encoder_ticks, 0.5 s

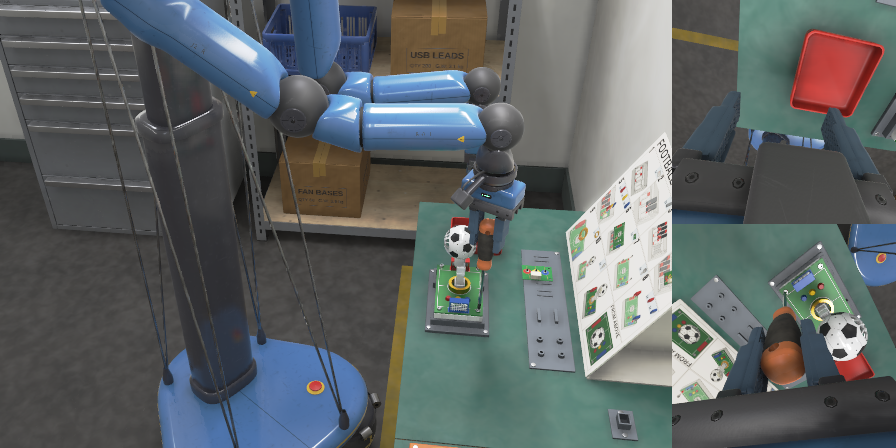R joints -38 44 48 0 -92 -62, 552 150 211, 0 0 -100, -98 -17 0, 33. L joints 36 -5 103 0 -98 0, 342 409 114, 0 0 -100, 59 -81 0, 82. Torso joints 832. Base. Camera 1123 -775 1045, -57 56 -60, 72 70 -3
1619,2549,2594,2048,1000,1339,33,2460,1991,3218,2046,937,2047,82,832,0,0,2048

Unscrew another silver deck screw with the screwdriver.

1619,2542,2606,2048,994,2110,0,2460,1991,3217,2046,938,2047,82,832,0,0,2048
